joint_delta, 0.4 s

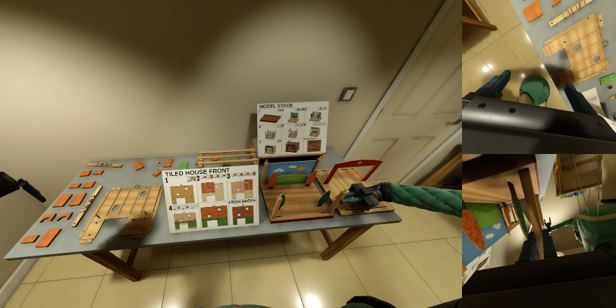R joints 86 87 -128 95 -4 77 48, 495 -550 110, 0 99 -14, -100 0 0, 15. L joints 105 107 -103 128 -92 94 -110, 436 619 293, 0 0 -100, 74 -67 -1, 110. Torso joints 762. Base. Camera 140 -8 726, 76 -7 -65, -9 -100 0

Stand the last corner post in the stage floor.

R500500501499500500496518 L499499499499499499502500 B500500500
